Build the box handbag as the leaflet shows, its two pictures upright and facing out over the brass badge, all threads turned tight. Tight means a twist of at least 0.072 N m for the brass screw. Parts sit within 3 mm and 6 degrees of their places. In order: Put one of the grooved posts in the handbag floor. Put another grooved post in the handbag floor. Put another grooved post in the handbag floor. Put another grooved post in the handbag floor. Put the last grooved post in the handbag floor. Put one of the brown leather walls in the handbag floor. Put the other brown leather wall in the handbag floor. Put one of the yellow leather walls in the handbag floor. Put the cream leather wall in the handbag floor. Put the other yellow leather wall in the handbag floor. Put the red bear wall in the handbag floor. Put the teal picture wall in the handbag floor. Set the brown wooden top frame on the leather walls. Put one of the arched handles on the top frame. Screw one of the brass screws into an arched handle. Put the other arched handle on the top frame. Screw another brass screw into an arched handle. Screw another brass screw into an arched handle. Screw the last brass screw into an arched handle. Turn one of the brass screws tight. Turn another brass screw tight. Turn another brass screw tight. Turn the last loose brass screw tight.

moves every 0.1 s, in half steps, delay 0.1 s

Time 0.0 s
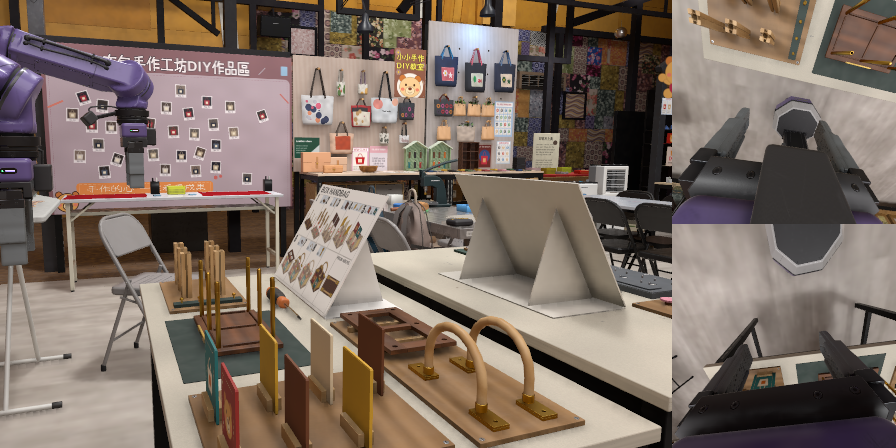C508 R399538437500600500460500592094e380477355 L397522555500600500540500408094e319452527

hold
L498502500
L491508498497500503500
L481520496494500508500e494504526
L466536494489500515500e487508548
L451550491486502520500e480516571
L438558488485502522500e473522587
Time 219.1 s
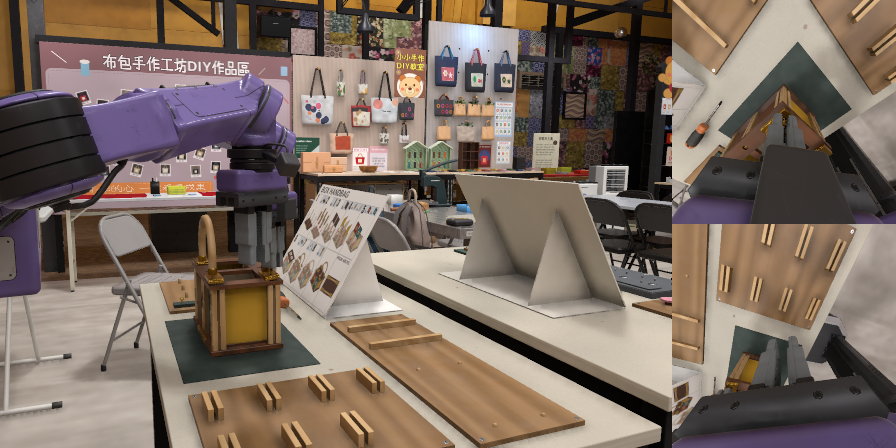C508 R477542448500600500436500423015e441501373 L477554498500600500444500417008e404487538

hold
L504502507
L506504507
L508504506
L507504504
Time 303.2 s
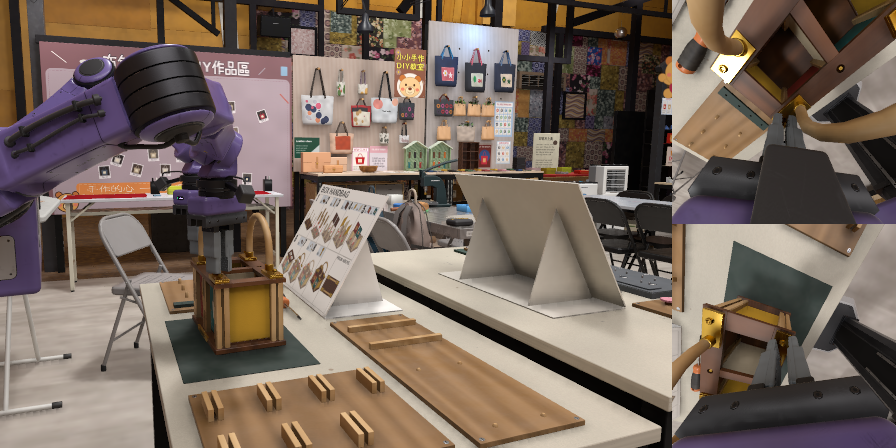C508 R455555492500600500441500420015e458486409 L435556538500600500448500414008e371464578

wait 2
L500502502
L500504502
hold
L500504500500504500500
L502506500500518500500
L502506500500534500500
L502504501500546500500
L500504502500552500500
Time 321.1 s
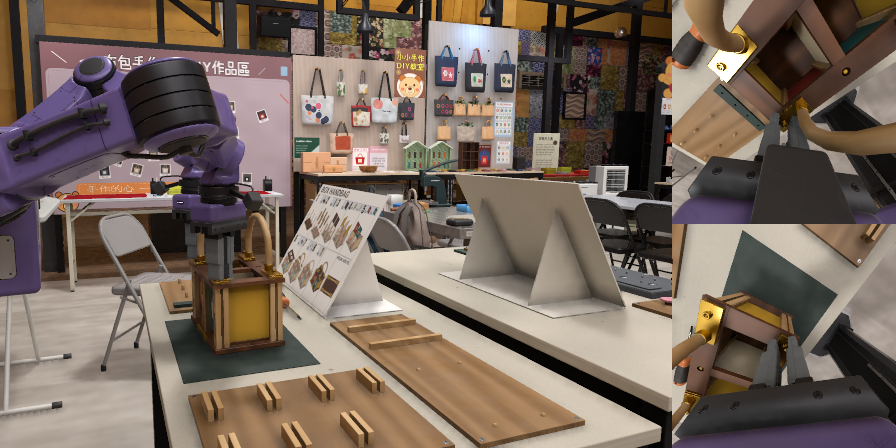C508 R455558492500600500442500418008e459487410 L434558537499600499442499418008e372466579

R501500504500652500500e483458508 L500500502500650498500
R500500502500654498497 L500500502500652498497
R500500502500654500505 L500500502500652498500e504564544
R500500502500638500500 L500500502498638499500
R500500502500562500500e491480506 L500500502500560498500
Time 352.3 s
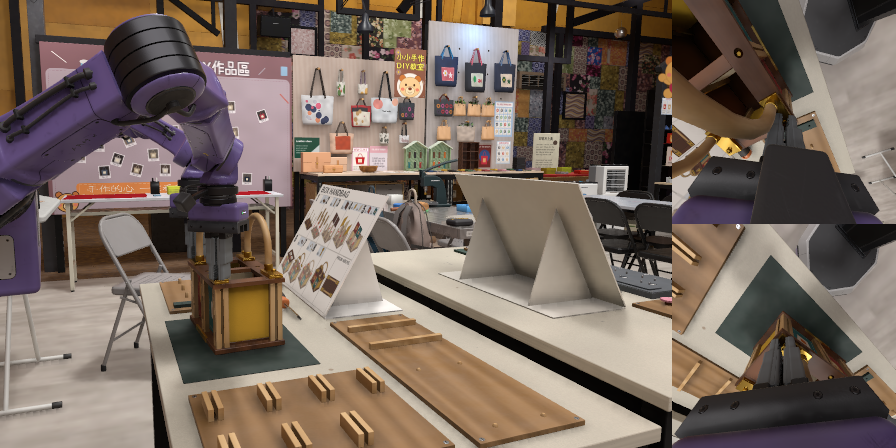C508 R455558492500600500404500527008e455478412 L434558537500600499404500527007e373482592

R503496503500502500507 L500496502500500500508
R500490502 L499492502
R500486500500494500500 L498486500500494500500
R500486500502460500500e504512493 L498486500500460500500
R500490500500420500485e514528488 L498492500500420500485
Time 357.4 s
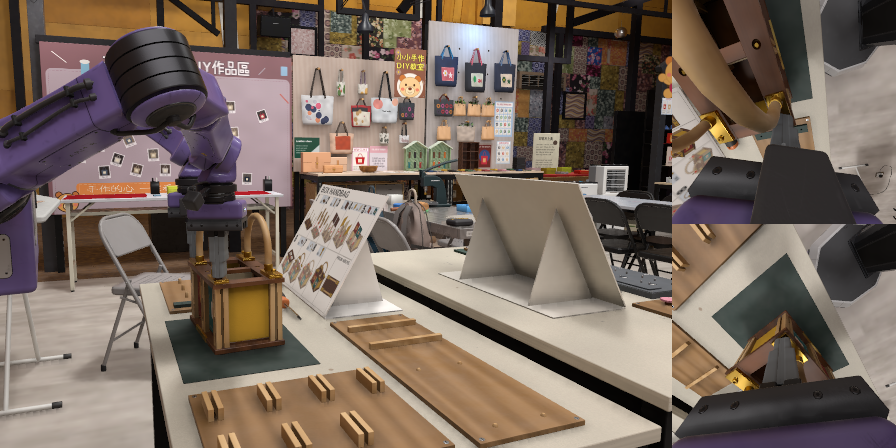C508 R455557492501600500400501505000e457482411 L433557537502600500400502505000e372479590

R501520504 L501522506
R501502504 L501502504
R503488503 L501488504499502504500
R503478503500502502500 L503478505
R505472505 L505472505
R507474504502498500500 L509474502500498500500
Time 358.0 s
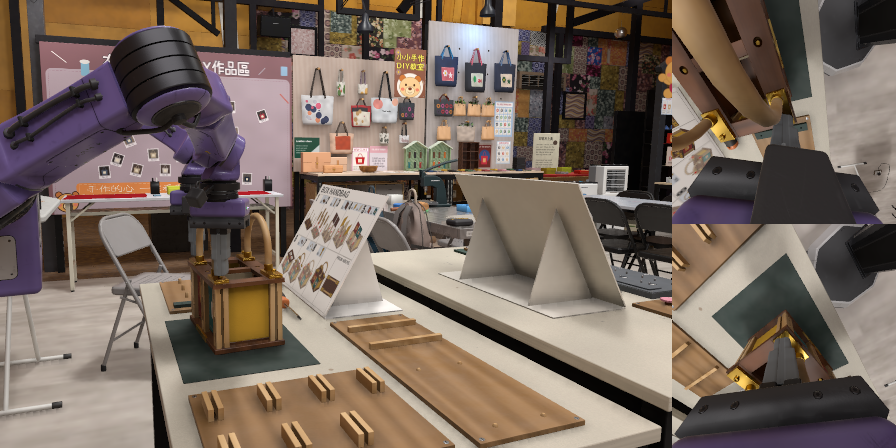C508 R456555493500600500400500505000e456480411 L434555538500600499400500505000e371477589

R512484505500490500510e503502503 L513484503500490500510
R518492508500478500506e507512504 L520494507500476500506
R525500510500466500504e510518508 L528500514500464502497
R530500513500458500500e512520507 L535502516500456500500
R534502514500454500504e513522511 L539502517502454500504
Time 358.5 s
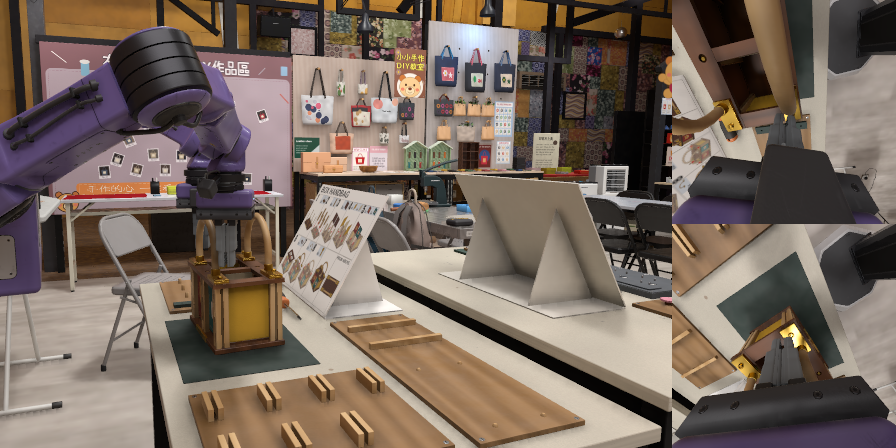C508 R459552494500600500400500490004e457482411 L438553539499600499401499489005e373475587

R538502513500452500500e513524513 L541502517502452500500
R541504515500450500503 L543502518502452500500
R541502517500450498500 L546502520500452500500
R541502517500450498503 L546502520500452500504
R539502517500452498500 L544502520500450500500e524500480
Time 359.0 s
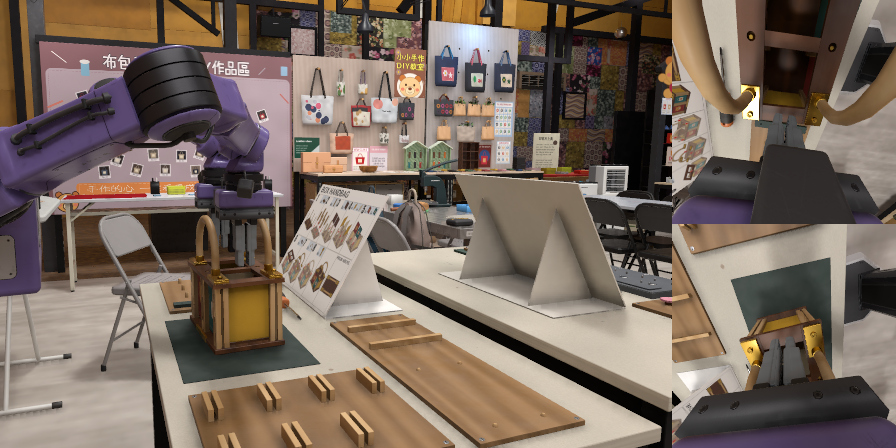C508 R467553497500600500409500458011e460486414 L447553543499600499409499458011e377474583

R539502517502452500500 L543504518500450500500e526502479
R539504517502452500500 L543504518500450500500e526504479
R539504517502454500503 L543504518502454500503e525504477
R536502514500456500500 L539502515502458500500
R529502511500462500500 L532502513502464500500
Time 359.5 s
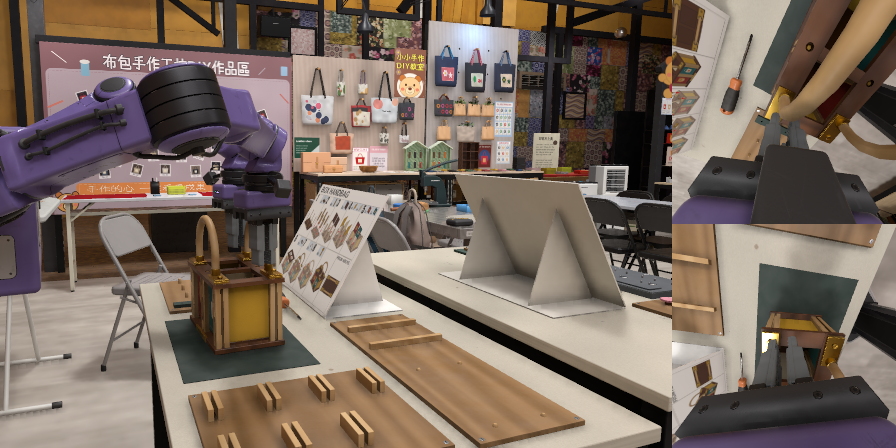C508 R475553500500600500428500431014e462490418 L455553546499600500428499430014e382474578

R521500509500470500500 L523502509500470500500
R514504507500480498500 L516504506500480500500
R509508504500488498500 L509508504500488500500
R507510502 L507510504
hold
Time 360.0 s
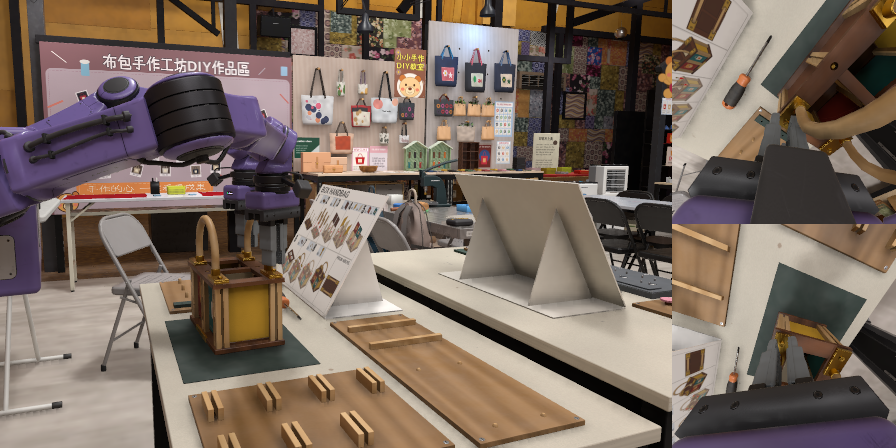C508 R478554502500600500439500421014e463492419 L459554548499600500439499421014e384475576

R502506501 L502506501
hold
hold
hold
R499500502500496502500 L498502499500496500500
R499500502500490502500 L491502498500492498500
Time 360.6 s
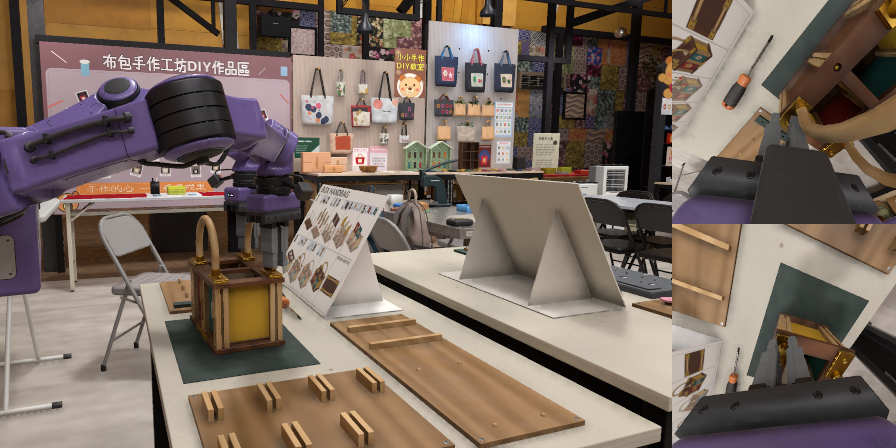C508 R478554502501600500439500421014e463492420 L459555548499600500439499421014e384475576

R497502505500486502500e504512501 L487502499500486498500
R497506505500484500500 L485502497500484498500
R497510505 L487506499
R499516502 L492512500502492500500
R498518500 L496516501
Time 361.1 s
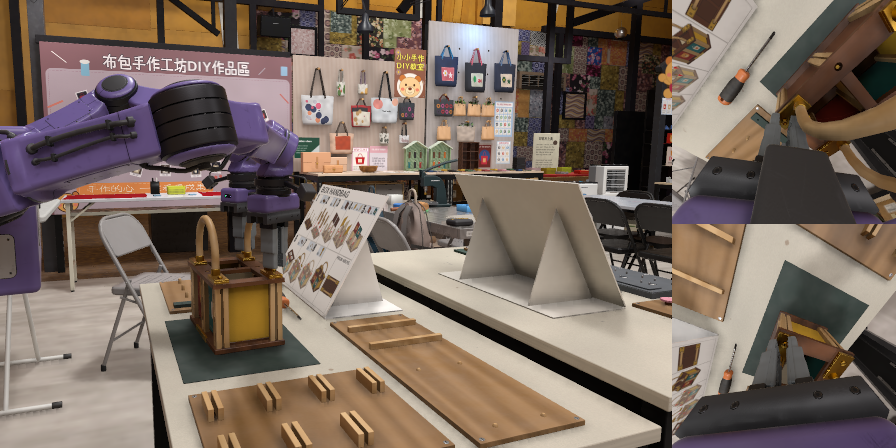C508 R478555503500600500446500416014e463494420 L457556548500600499446500416014e383473577

R500518500 L498516500
L500512498
hold
hold
hold
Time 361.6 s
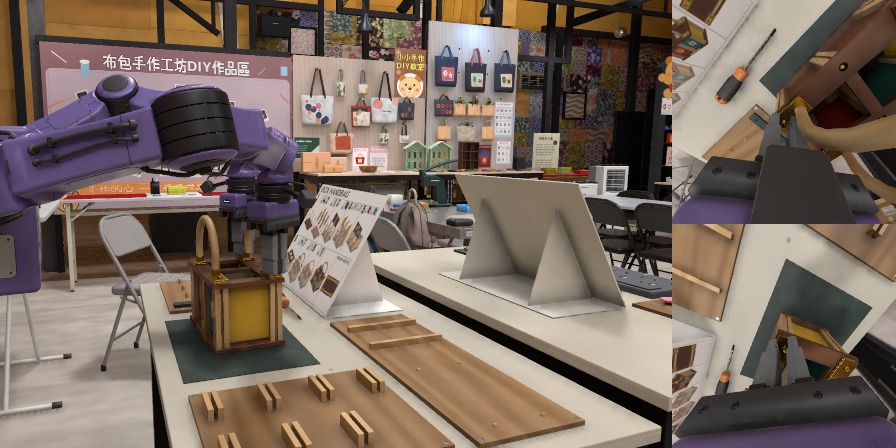C508 R478558503500600500446500416014e464495420 L456558548500600500447500415014e383474576

hold
hold
hold
L500502498
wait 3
R500500500500506502493 L500500500498506500493
R500498500500538502500 L500500500498540500500e498518517
R500500500500576500500 L500500500500578500500
R500498500500608500500e491470504 L500500498500610500500e498540533
R500500500500624500500 L500500500500624500500
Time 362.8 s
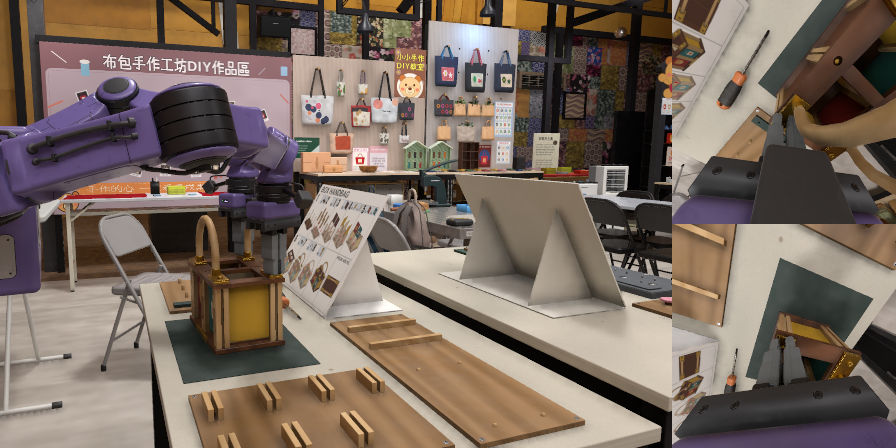C508 R478558503500600500428500430008e463492421 L456558548500600500428500430008e383477579

R500498500500628500497e489466507 L500500500500628500497
R500498500500628500505 L500500500500628500500
R500498500500628500500 L500500500500628500500e499544529
R500498500500614500500 L500500500500614500500
R500498500500544500500 L500500500500544500500
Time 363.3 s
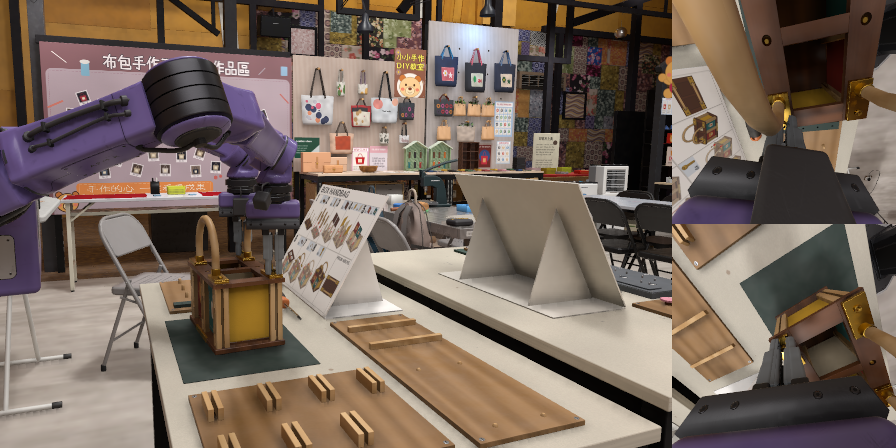C508 R478558503500600500400500510008e460485422 L456558548500600500400500510008e383485585

R500498500500460500510e505516497 L500500500500460500507e499488494
R500498500500392500507 L500500500500392500500
R502502500500360500500 L500500500500360500500e498456474
R502502500500350500500e516548490 L500500500500350500500
R500500500500348500500 L500500500500348500500
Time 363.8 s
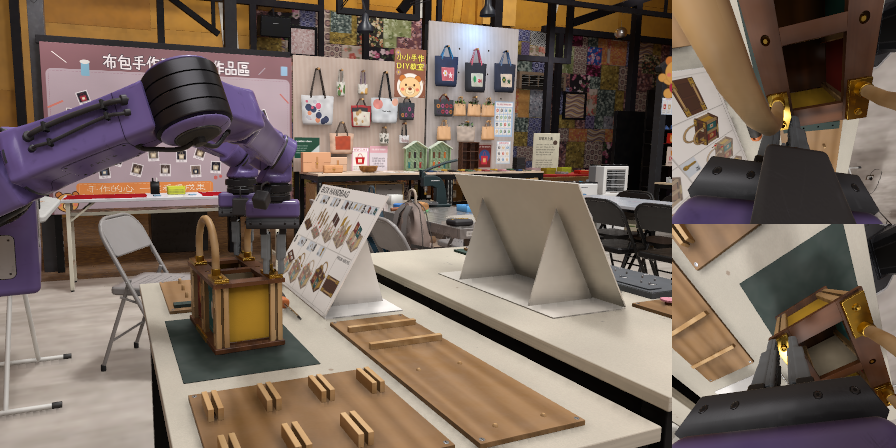C508 R478558503500600500404500473015e462490421 L456558548500600500404500474015e383480582

R500500500500348500500e514550488 L500500500500346500500
R500500500500364500500 L500500500500362498500
R500502500500442500500 L502500500500440498500e499484486
R500500500500532500492 L500500500500530500492
R500500500500604500500 L500500502500604500500
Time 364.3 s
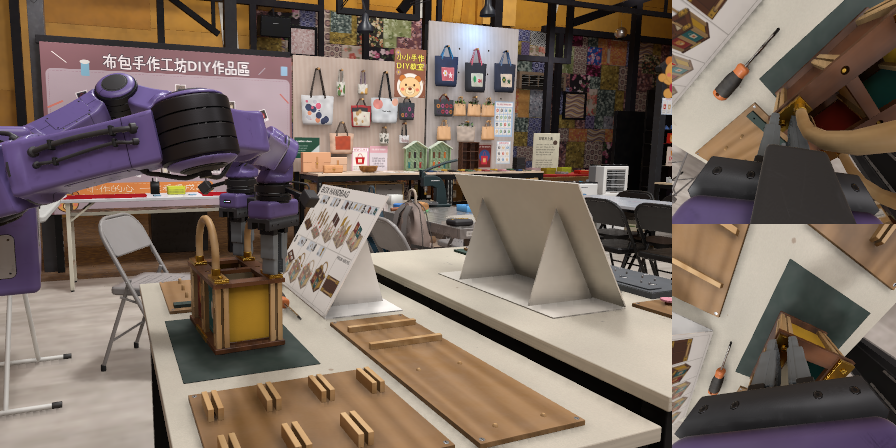C508 R478558503500600500454500411011e464496420 L456558547501600500454501411015e383474577

R498500500500638500500e489460505 L498500500498638500500e500548541
R500500500500650500500 L500500500500650500500
R500500500500654500497e488458509 L500500500500654500497e501556539
R500500502500654500500 L500500500500654500505
R500498502500638500500e486462512 L500500502500638500500
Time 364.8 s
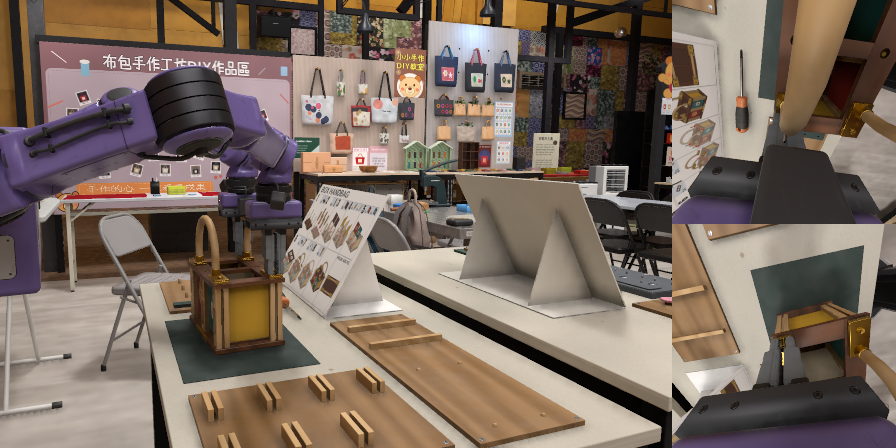C508 R478558502500600500401500484008e461487422 L456558547500600500401500483008e383483584

R500498502500560500500 L500500502500560500500
R500498502500470500507 L502500501500468500510e499492496
R500498502500394500500 L502500501500394500507
R502500500500360500500e516544490 L500500500500360500500e498458476
R500500500500350500500 L500500500500350500500
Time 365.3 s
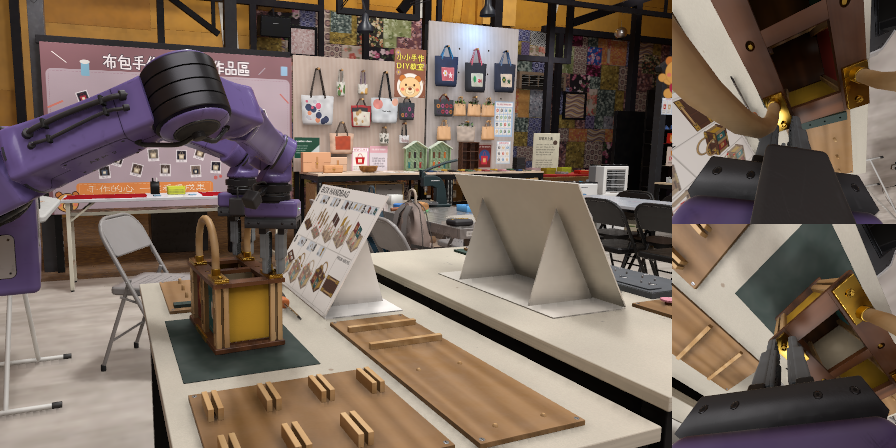C508 R478558503500600500400500493015e461488422 L456558548500600500400500493015e383482583

R500500498500348500500e514548490 L498500500500348500500
R500500500500348500500 L500500500500348500500
R500500500500362500500 L500500500500364500500
R502500500502440500500e505520495 L500500500500440500500e501484485
R500500500500530500492 L500500500500532500492
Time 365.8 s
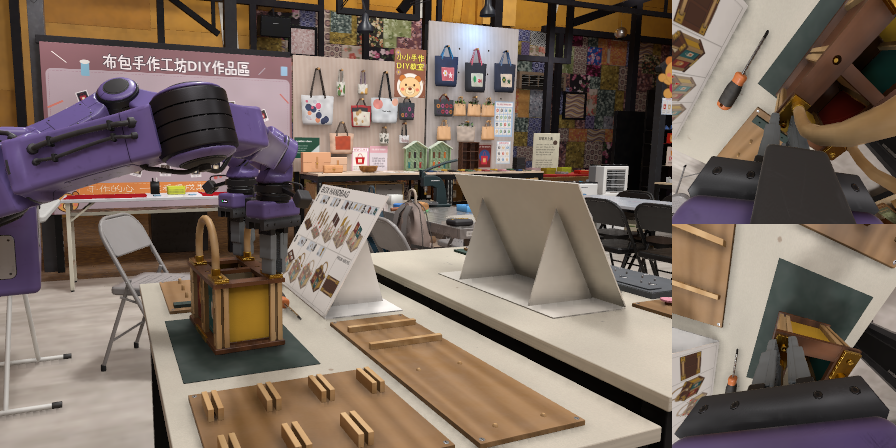C508 R478558503500600500452500412015e464495420 L456558548500600500452500412015e383473576

R500502500500606500500e494476501 L500500500500604500500
R498500500500640500500 L498500500500640500500
R498500500500652500500e487460507 L498500500500650500500e500552541
R499500502500654500497 L500500500500654500497
R500500502498654500500e485456514 L500500500500652500500
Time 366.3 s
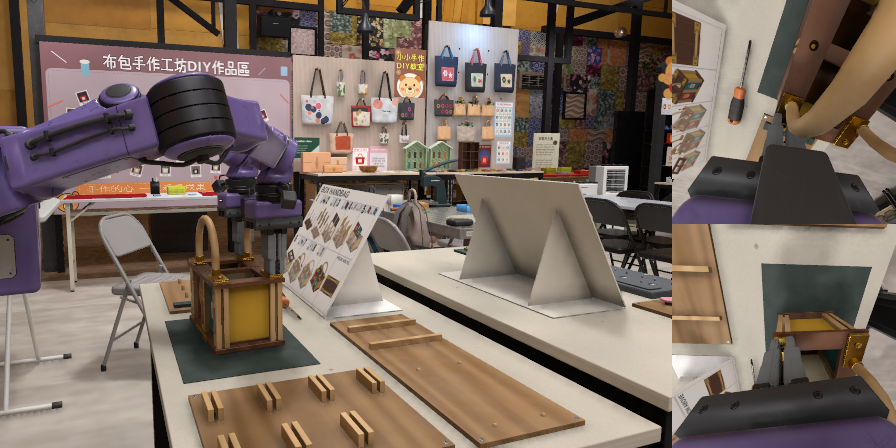C508 R478558502500600501407500463008e462489421 L456558547500600500407500463008e383481583

R500500502500638500500 L500500502500638500500
R500500502500560500500 L502500501500560500500e501524512
R500500502500468500507 L502500501498470500507
R500500502500394500500e512534491 L502500501498394500500
R500500502500360500500 L502500501498360500500
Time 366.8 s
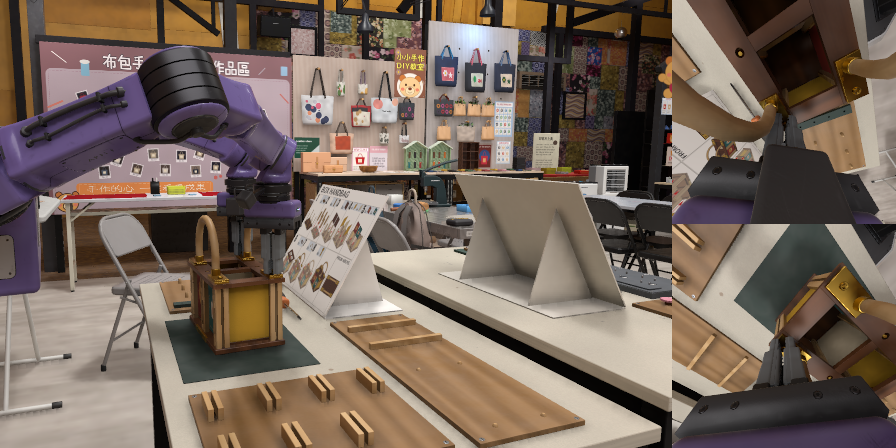C508 R478557503500600500401500512015e461486422 L456558548500600500401500513015e383484584

R502500500500350500500e516550488 L500500500500348500500e499450469
R501500498500348500500 L498500499500348500500
R500500500502348500500 L498500500500348500500
R500500500502362500500e511540493 L500500500500362500500e501458461
R500500500500440500500 L500500502500440500500
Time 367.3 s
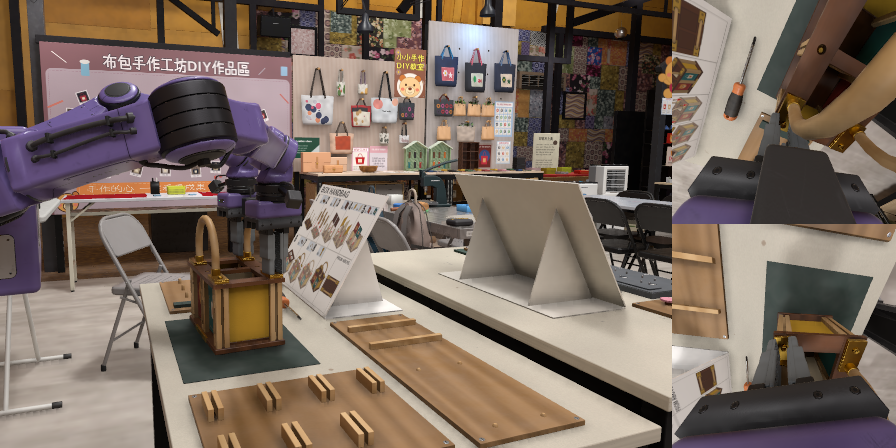C508 R478558503500600500438500422015e464495420 L456558548500600500437500422015e383474577

R500500500500530500492e498494500 L500500500500530500492
R500500500500606500500 L500500500500604500500
R499500502500640500500e489460507 L500500502500638500500
R498500500500650500500 L500500500500650500500
R498500500500652500500e486458512 L500500500500654500500e501554539
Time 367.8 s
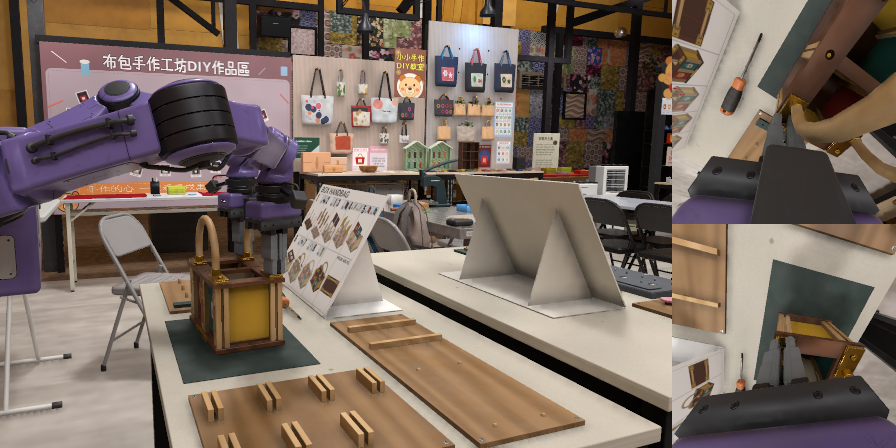C508 R478558502500600500417500445008e462491421 L456558548500600500417500444008e383479581

R500500502500652500497 L500500500500654500497
R500500502500638502500e486462512 L500500500500638500500
R500500502500560502500 L502500501500560500500
R500500502500470500507e505514497 L502500501500468498507e499494496
R500500502500396500500 L502500501500394500500
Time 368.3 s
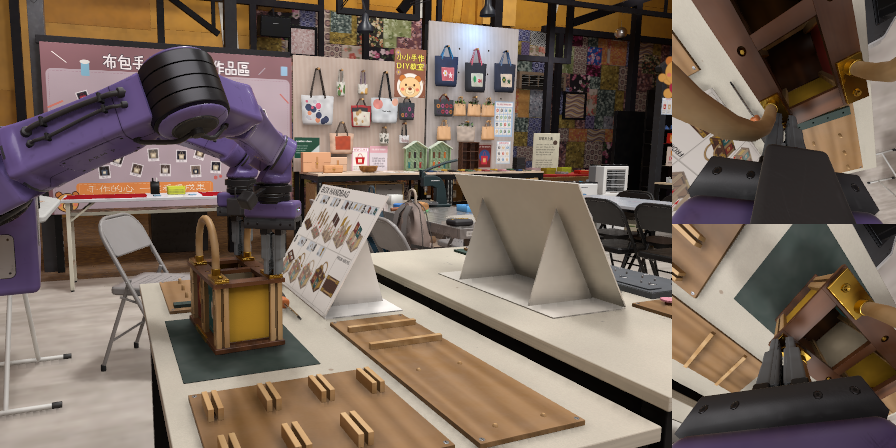C508 R478558502500600500403500524008e460485422 L456558548500600500403500524008e383486585

R502500501500360500500e516546490 L502500501500360500500
R502500500500350500500 L500500500500350500500e499452469
R501500498500348500500 L500500498500348500500
R500500498502348500500e512546491 L498500499500348500500
R500500500502362500500 L500500500498362500500
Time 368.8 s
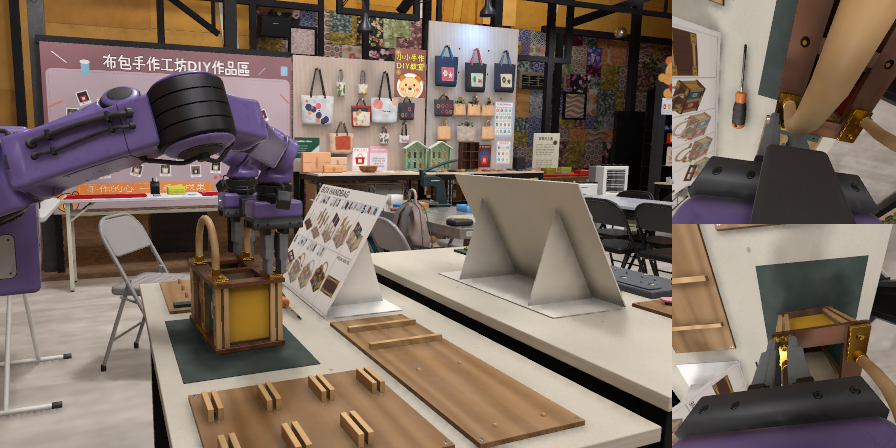C508 R478558503499600500423500437015e463493421 L456558548500600500423500436015e383476579

R500500500502436500500 L500500502500436500500
R500500500500522500492e498494500 L502500500500522500492e498510511
R500500500500592500500 L500500500500592500500
R498500500498626500500e491466506 L499500502500626500500
R498500500498636500500 L498500500500636500500
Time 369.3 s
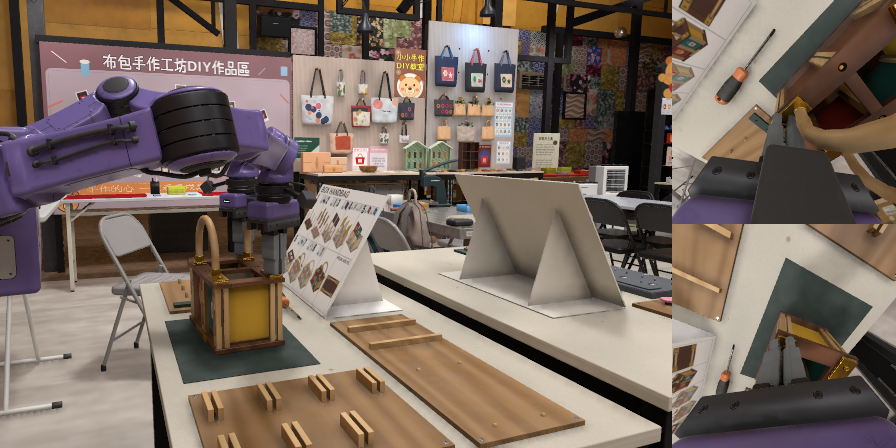C508 R478558502499600501433500426008e463493420 L456558548500600500433500426008e383477579

R500500502498638500497e488462511 L500500500500640500500e498548535
R500500502500638500505 L500500502500638500497
R500500502500632500500e486462512 L500500502500632500500
R500500502500596500500 L500500502500596500500
R500500502500556500500
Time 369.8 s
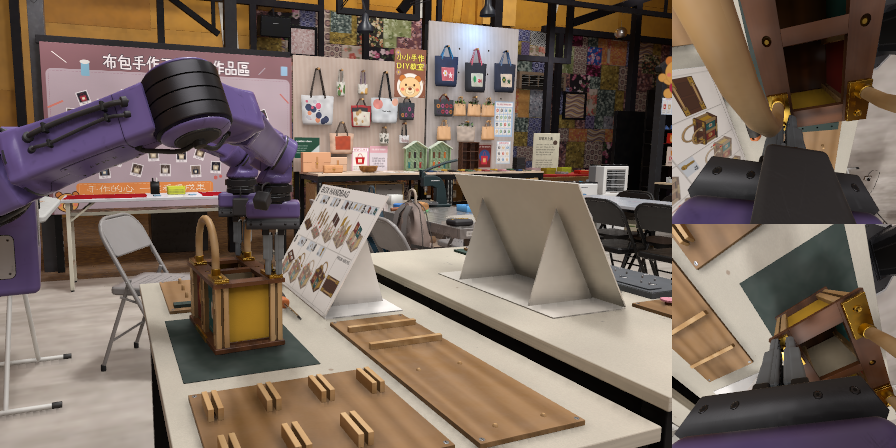C508 R478558502500600500400500510008e461485422 L456558547500600500400500510008e383486585

hold
L502500501500506498500
hold
hold
L502500501500498500500
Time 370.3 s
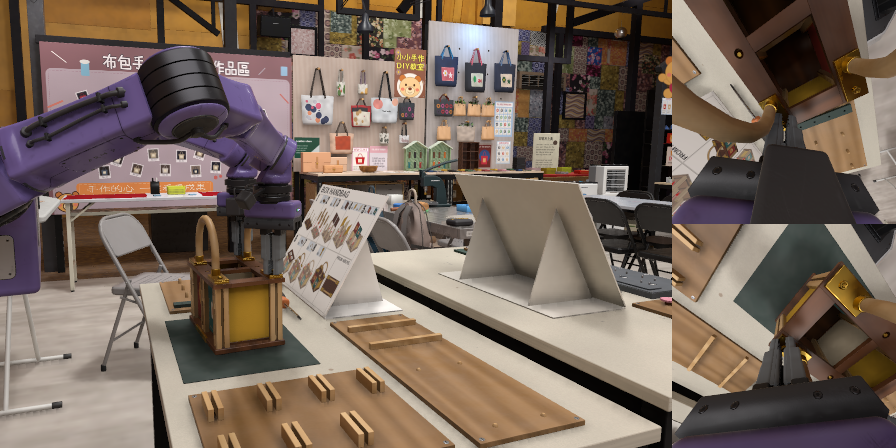C508 R478558502500600500403500525008e460484422 L456558547500600500403500526008e383486586

hold
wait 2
R500498502500458500510 L502500501500456500507
R500498502500414500507e511528493 L502500501500414500500e499476488
R502500501500378500500 L500500502500378500500
R502502500500366500500e516546488 L500500500500366500500
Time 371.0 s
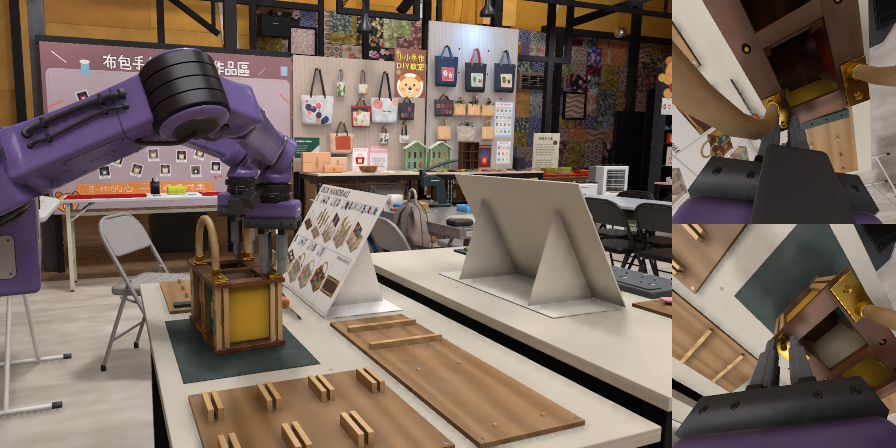C508 R478558503500600500400500501015e461487422 L456558548500600500400500501015e383483584

R500500500502364500500 L498500499500362500500
R500500500502362500500 L500500500500362500500e498456467
R500500500500362500500 L498500500500362500500
R500500500500376500500e509538494 L500500500498376500500
R500500500500450500500 L500500500500450500500
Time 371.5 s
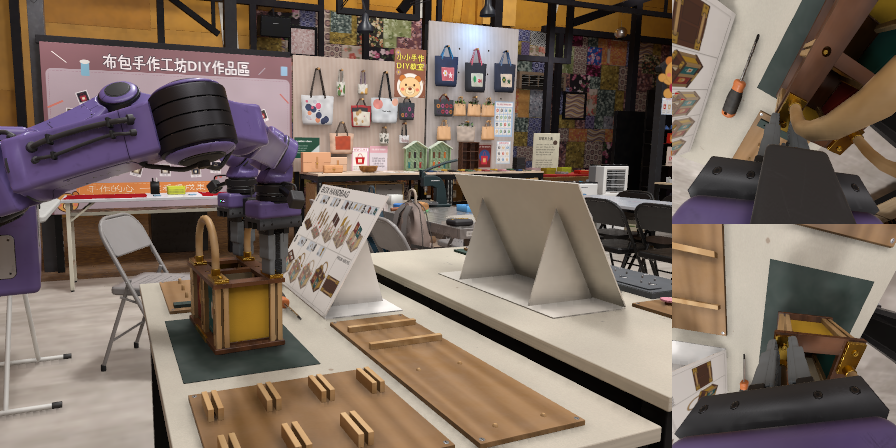C508 R478558503499600500440500420015e464495420 L456558548500600500440500420015e383474577

R500500500500536500492 L500500500500536500492
R500500500500608500500e493470504 L500500500500608500500e500536533
R498500500500640500500 L498500500500640500500
R500500502500652500500e489460507 L500500500500652500500e500554543
R500500502500654500497 L500500500500654500497
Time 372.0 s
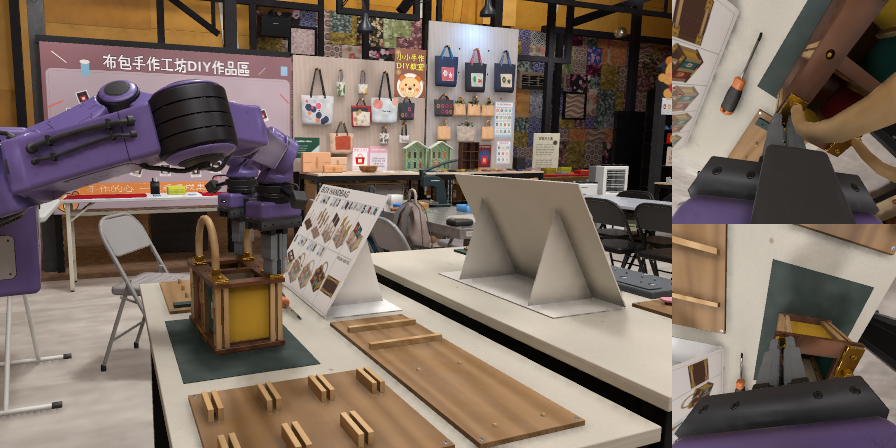C508 R478558502500600500417500445008e462491421 L456558548500600500417500444008e383479581

R500500502498654500500e485456514 L500500500500654500505
R500500502498638500500 L500500500500638500500
R500500502500560500500 L500500502500560500500e499524515
R500500502500470500507e503510497 L500500502498468500510
R500500502502396500500 L502500501500396500507
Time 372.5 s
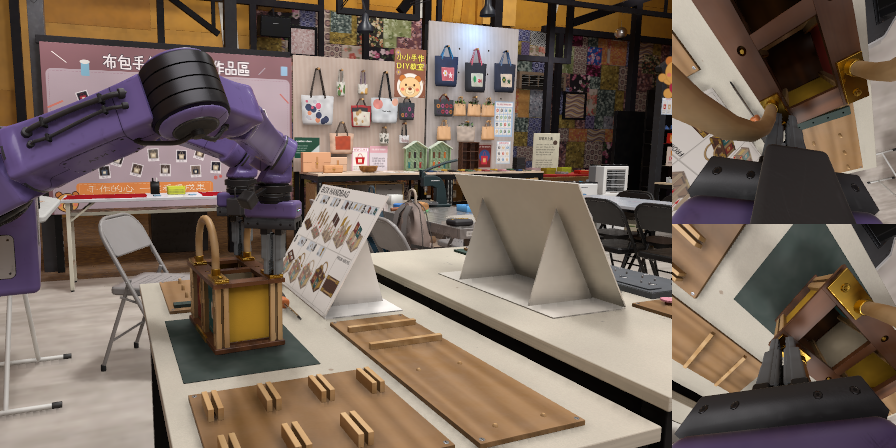C508 R478558502500600500403500524011e460485422 L456558548500600500403500524018e383486586

R502500500500362500500e516546488 L502500500500362500500
R502498500502350500500 L500500498500350500500
R502500500500348500500e514548490 L498500499500348500500e498450466
R500500500502348500500 L498500500498346500500
R500500500500362500500e511542493 L500500502500362500500
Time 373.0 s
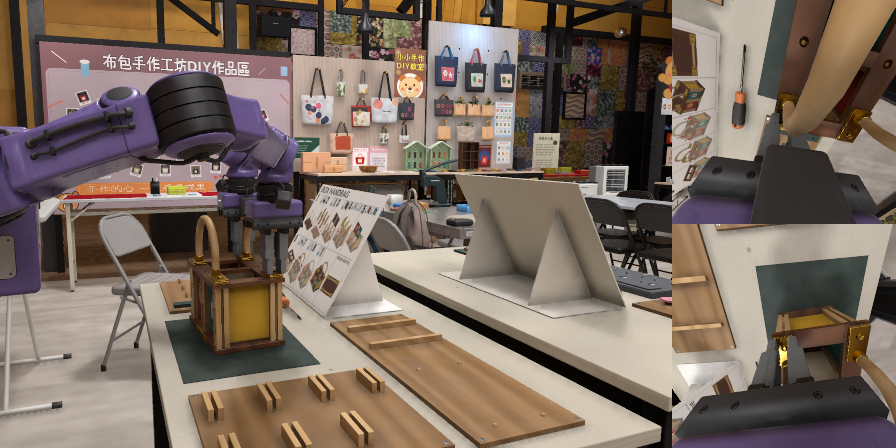C508 R478558503499600500423500436015e463494421 L456558547500600500423500437015e383477579

R500500500500440500500 L500500502500440500500
R500500500500530498492 L500500500500532500492e499512513
R500500500500606498500 L500500500500606500500
R499500502500640500500e489460505 L500500502500640500500
R499500502500650500500 L500500500500650500500
